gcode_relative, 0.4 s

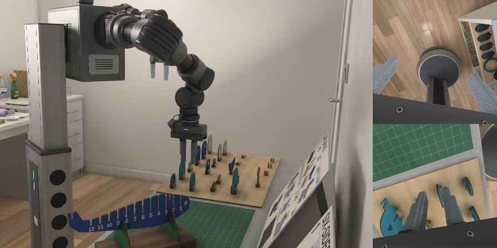R 177 -530 129, 0 0 -100, -51 86 0, 24. L 500 168 333, 0 0 -100, 0 -100 0, 110. Base. Camera -604 -1583 515, 58 79 -20, 81 -59 3

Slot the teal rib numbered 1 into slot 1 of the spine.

T1 G91 G1 X44.1 Y30.1 Z-26.7 A-0.2 B0.1 C4.4 S23.9
